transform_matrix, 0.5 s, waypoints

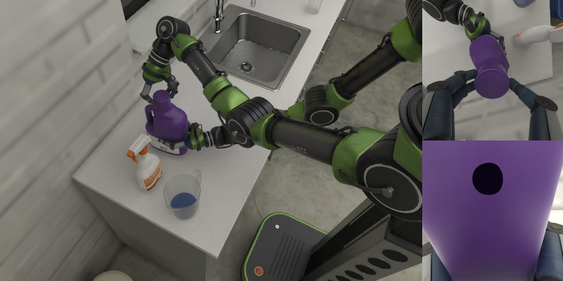R 699 17 1008, 99 10 -4, 10 -99 0, 84, tips 0 -52 144, 12 50 146, -12 50 147. L 705 19 1192, 0 0 -100, 42 91 0, 49, tips 0 33 145, 12 -33 146, -12 -32 146. Camera 253 552 1952, 25 -50 -83, -88 -47 2
right matrix: 0.041 0.104 0.994 0.699 0.008 -0.995 0.103 0.017 0.999 0.003 -0.041 1.008; gripper: 0.084; thumb: 0.000 -0.052 0.144; index: 0.012 0.050 0.146; middle: -0.012 0.050 0.147
left matrix: -0.908 0.419 -0.002 0.705 0.419 0.908 0.001 0.019 0.002 0.000 -1.000 1.192; gripper: 0.049; thumb: 0.000 0.033 0.145; index: 0.012 -0.033 0.146; middle: -0.012 -0.032 0.146

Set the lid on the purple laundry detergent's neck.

right matrix: 0.033 0.104 0.994 0.699 0.006 -0.995 0.104 0.017 0.999 0.002 -0.033 1.010; gripper: 0.070; thumb: 0.000 -0.023 0.141; index: 0.012 0.026 0.144; middle: -0.012 0.026 0.145
left matrix: -0.229 0.973 0.002 0.704 0.973 0.229 0.007 0.016 0.006 0.003 -1.000 1.191; gripper: 0.034; thumb: 0.000 0.009 0.139; index: 0.012 -0.014 0.142; middle: -0.012 -0.014 0.141
